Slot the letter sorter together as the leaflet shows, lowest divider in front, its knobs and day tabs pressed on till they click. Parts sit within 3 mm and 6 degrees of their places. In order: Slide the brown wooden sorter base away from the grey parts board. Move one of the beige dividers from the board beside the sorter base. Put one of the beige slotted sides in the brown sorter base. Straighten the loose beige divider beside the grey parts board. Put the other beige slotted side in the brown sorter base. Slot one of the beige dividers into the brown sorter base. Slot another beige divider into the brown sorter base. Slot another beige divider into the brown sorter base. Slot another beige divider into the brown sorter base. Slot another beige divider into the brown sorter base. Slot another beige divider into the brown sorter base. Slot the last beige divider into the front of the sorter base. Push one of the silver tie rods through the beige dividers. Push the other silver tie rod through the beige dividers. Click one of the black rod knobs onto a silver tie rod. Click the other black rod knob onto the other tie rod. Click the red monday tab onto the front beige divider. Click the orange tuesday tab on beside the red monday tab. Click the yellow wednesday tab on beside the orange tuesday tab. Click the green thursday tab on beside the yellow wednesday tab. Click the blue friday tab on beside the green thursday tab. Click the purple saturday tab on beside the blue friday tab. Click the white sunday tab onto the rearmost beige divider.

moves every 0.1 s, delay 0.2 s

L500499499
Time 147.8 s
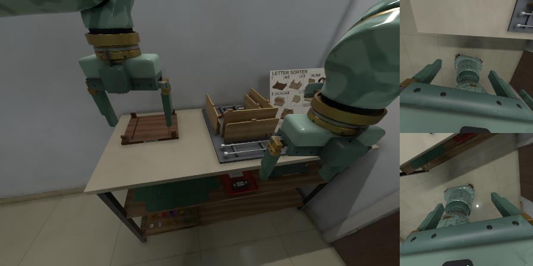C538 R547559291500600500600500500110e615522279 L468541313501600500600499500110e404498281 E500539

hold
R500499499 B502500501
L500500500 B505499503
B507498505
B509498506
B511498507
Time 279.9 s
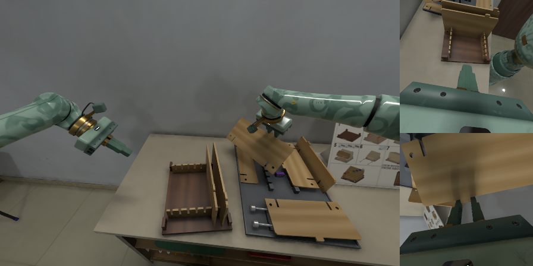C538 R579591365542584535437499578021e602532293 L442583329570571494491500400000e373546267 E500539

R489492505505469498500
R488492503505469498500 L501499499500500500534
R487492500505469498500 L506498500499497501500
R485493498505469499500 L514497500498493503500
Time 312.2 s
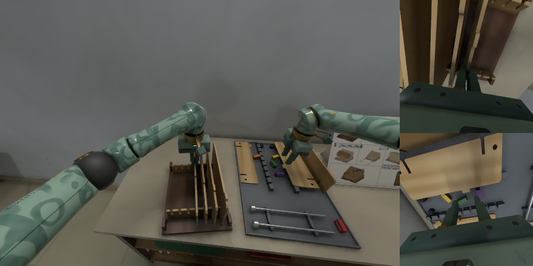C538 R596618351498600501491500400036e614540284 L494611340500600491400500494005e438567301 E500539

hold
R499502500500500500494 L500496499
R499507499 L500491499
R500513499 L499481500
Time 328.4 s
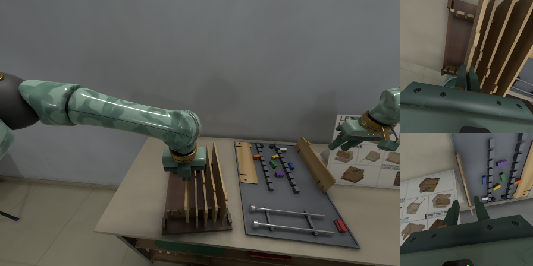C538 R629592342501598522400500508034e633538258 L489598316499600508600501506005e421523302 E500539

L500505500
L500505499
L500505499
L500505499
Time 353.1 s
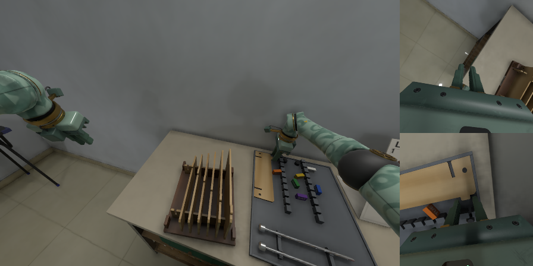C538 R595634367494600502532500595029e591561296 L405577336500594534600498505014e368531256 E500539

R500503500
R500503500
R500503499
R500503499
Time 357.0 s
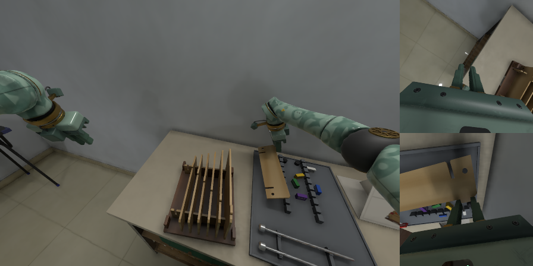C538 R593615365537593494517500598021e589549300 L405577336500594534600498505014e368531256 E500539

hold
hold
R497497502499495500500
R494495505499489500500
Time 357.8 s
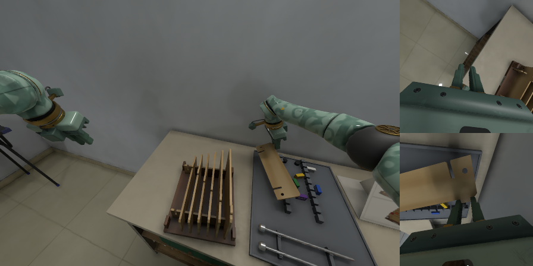C538 R590613368539592502496500600021e590548299 L405577336500594534600498506014e368531256 E500539

R481488507501469499500
R479488503501469499500 L501499499500500500520
R477489499501469499500 L507499499500500499500
R473490495501469498500 L515500499499501498500
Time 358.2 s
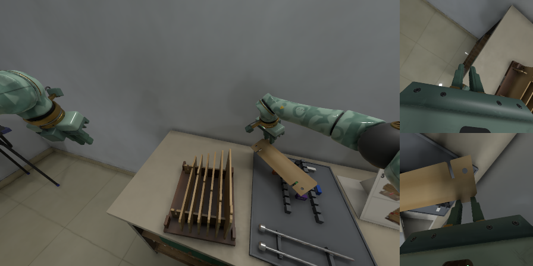C538 R582608372536591519454500589021e593545298 L405577336500594534600498505015e368531256 E500539

R470492492501469498500 L530500498498502496500
R469494489502469498500 L543500498498502494500
R468494486503469498500 L554499497497503493500
R469494482503469498500 L559499497497503492500
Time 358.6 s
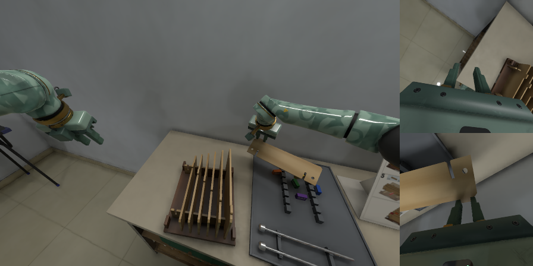C538 R570604370526590535419500559021e600542295 L414577336504595532600494504034e369530259 E500539

R471494479503470499500 L561499497497503491500
R473495477504470500500 L561500497497503491500e520492528
R476495474504470500500 L561500497496503491500e524490529
R478495471504469500500 L561499497497503491500e526494529
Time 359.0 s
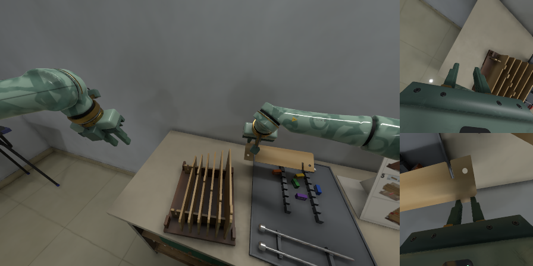C538 R557602363509587548402500518021e606541291 L438577335516595527599483501034e375527270 E500539

R480494469504469501500 L562499497497503491500
R482494467504469501500 L561499497497503491500
R484493467504469502500 L562498497496502491500
R486494466504469503500 L561498497496502491500
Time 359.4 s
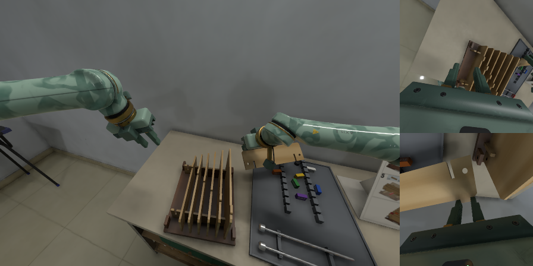C538 R547599349482583553405500469021e617542282 L467577334530593521595470498034e389524285 E500539

R490494465504469503500 L562499497497502490500
R494494465504469503500 L561499498497502490500
R498493467504470504500 L560498498497502491500
R499493467503469505500 L561498498497502491500
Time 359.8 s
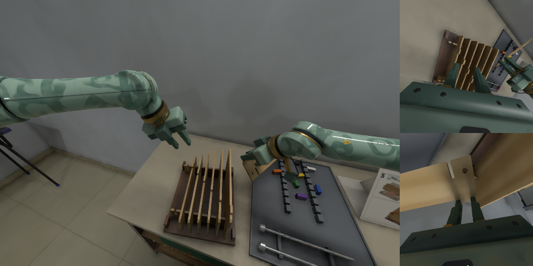C538 R543597337460579546424500435021e623543274 L489577333540590516592460497034e400525293 E500539

R498492467503470507500 L561498498497501491500
R495491466503470508500 L559499498497501491500
R494490468503471509500 L555501498498501491500
R494489471502472509500 L547504499498501493500
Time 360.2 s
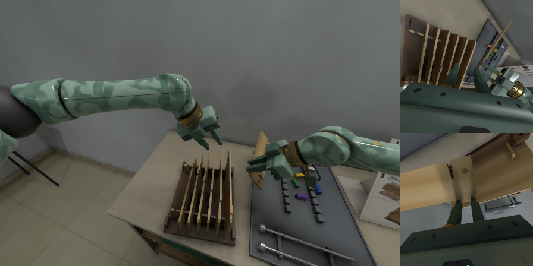C538 R541594323437573528459500409021e630543263 L514576333551586510586449497034e416528301 E500539

R496491478501478508500 L535510500499500495500e527510505
R498494486500485505500 L524515501500500497500e520510503
R499497493500493503500 L515517502e513511502
R499499498 L509514501e508510501
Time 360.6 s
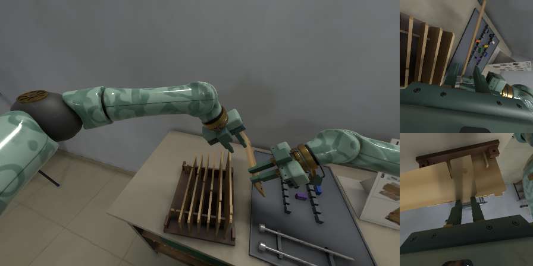C538 R539591312424564505494500400021e632544259 L532579332558581507582442498034e431533305 E500539

L504508501e502505500
hold
hold
hold
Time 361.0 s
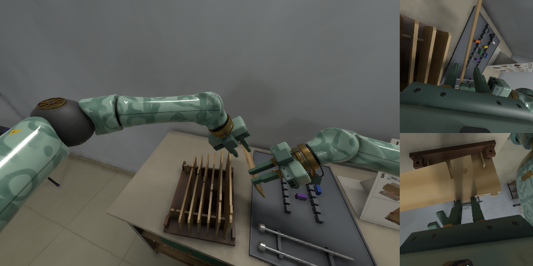C538 R539590311422563502498500400021e632545259 L536584333558581507581442498034e435536305 E500539

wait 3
L503504501
L507510502499500500500
L510515503
L512516502
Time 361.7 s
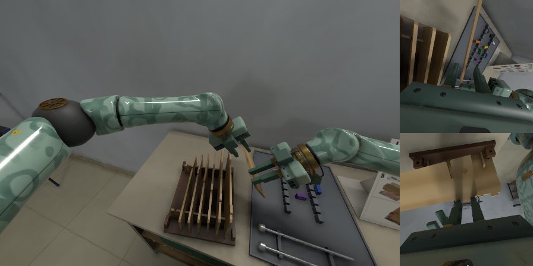C538 R539590311423563502497500400021e632545259 L537585333558581507581442498034e436536306 E500539

L512516501500500500500
L511514500
L509512499500500500500
L507510498
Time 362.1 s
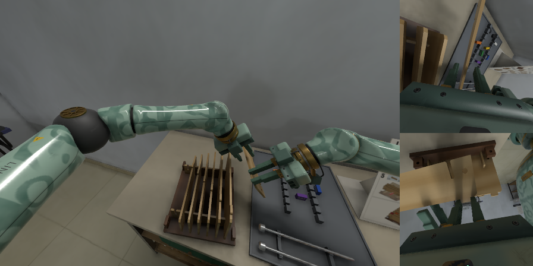C538 R539590311423563502497500400021e632545259 L541592334558581506581442498034e441541306 E500539

L504506499
hold
hold
L499499500500500500466
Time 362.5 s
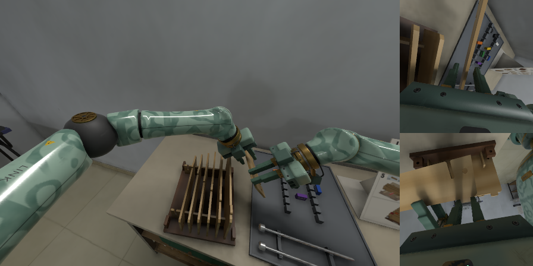C538 R539590311423563502497500400021e632545259 L544596334558581506581442498034e445544305 E500539

hold
hold
hold
hold
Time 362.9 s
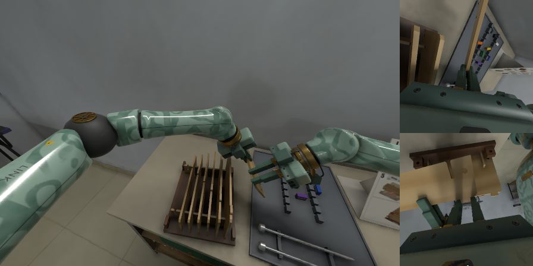C538 R539590311423563502497500400021e632545259 L544596334558581506581442498005e445544305 E500539

hold
R500499499500500500515
hold
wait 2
R503498500 L500499499
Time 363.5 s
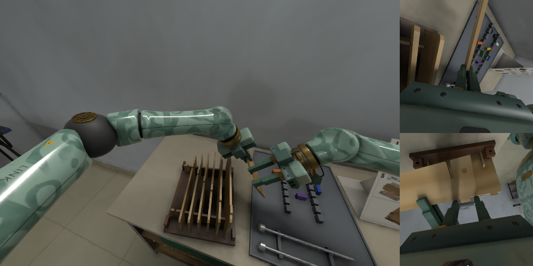C538 R539590311422563502497500400036e632545259 L544596334558581506581442498005e445544305 E500539

R508493499
R516486499
R525479498500499499500
R534478499501497495500 L500496499500501501500
R541482501502494490500 L500490498500501502500
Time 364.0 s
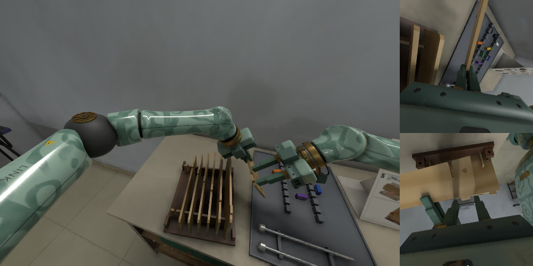C538 R543588311423563502497500400036e633544257 L544596334558581506581442498005e445544305 E500539

R549490503504489482500e501487497 L500480496501502504500
R557499505508483473500e498485505 L499469493502504507500
R563503507512479468500 L498461491502508510500
R564505509515477467500 L496459490502513512500
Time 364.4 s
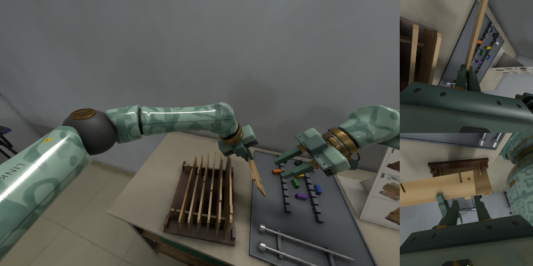C538 R559581311432573498506503400036e635540251 L544592333556583505583444497005e446541305 E500539

R564504510518476468500 L493466491503519513500
R563502512522476470500 L489478492504526512500
R560501513524476473500 L485488493504531511500
R556500513524477477500 L483492494505533511500
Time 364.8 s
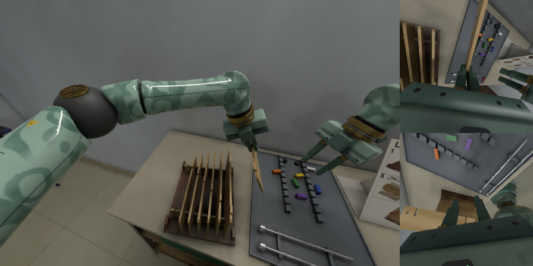C538 R585582315470596501540513409036e635536251 L542577330542591500589458480005e451529304 E500539

R544499511520480483500 L483494494506533510500
R530499507515486488500 L483494493508533509500
R516499504509492493500 L483495492509533508500
R506499502 L482496492509533507500
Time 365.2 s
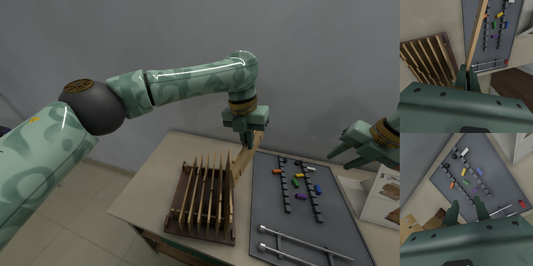C538 R608583320497596527571521433036e638538239 L536573327526596491575474439005e456527303 E500539

L482496494508533505500
L481498496508533504500
L479499497508533502500
L478500499508533501500
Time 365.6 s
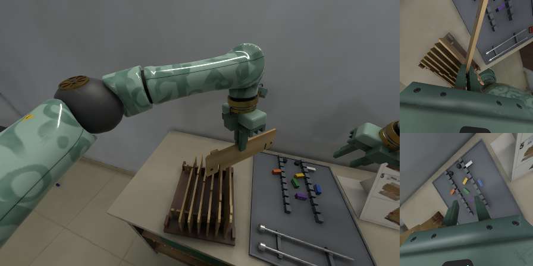C538 R612582321500594534577522440036e638538236 L529571324513599494540490409005e454526303 E500539

L478500500507534500500
L479500500507534500500
L479500500507534499500
L478500500506534498500
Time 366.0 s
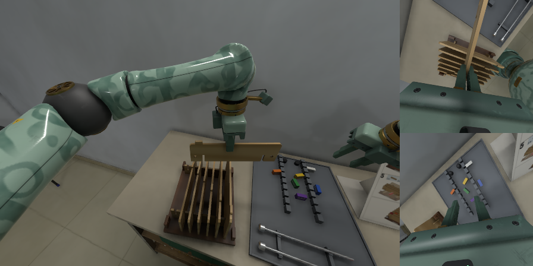C538 R612582321500594534577522440036e639538236 L520571324509600500492501400005e446529305 E500539

L477501500506534497500
L478501500506533496500
L477502501505534496500
L475502501504534496500
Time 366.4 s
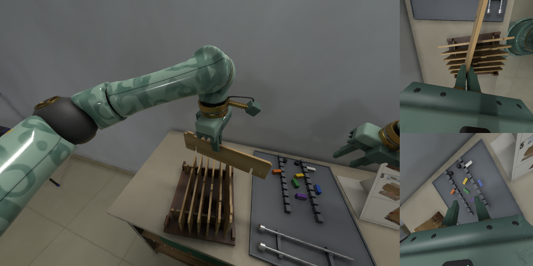C538 R612582321500594534577522440036e639538236 L511572324514599504446511416005e436536306 E500539

L471506503503534497500
L466510504501534498500e476529493
L461514506500534499500
L458516507500534499500
